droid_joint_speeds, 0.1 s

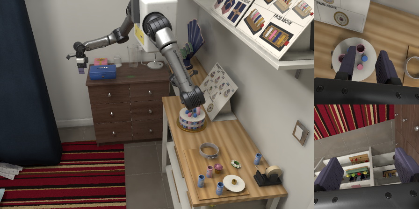R joints 9 47 -19 91 -132 86 28, 431 -446 240, 0 0 -100, -24 -97 0, 94. L joints -19 44 -95 128 24 -86 88, -224 158 262, -72 5 -69, 7 100 0, 38. Torso joints 702. Base. Camera 434 1455 1098, -25 -80 -54, -95 30 0

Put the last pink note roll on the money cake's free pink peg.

[0.00, 0.00, 0.00, 0.00, 0.00, 0.00, 0.00, 0.00, 0.18, 0.48, 0.00, -0.08, 0.17, 0.24, -0.52, 0.47, -0.002, 0.000, 0.000, 0.00]
